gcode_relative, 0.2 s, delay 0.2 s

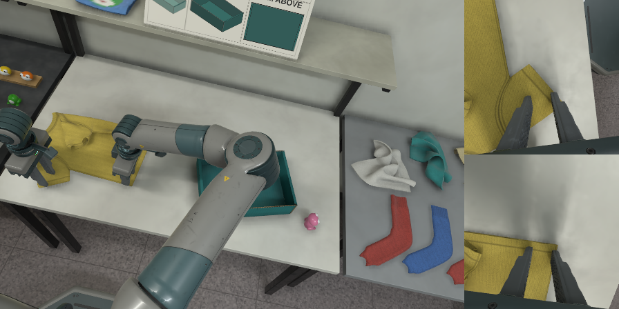R 547 -67 776, 0 14 -99, -100 2 0, 32. L 483 162 775, 0 0 -100, -100 2 0, 32. Base. Camera 96 -346 1745, 54 -2 -84, 19 -97 14

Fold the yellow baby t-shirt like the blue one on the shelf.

T1 G91 G1 X-0.4 Y0.3 Z-0.3 A0.0 B0.0 C0.0 S29.8
T2 G91 G1 X0.0 Y-0.3 Z-0.6 A0.0 B0.0 C0.0 S30.3
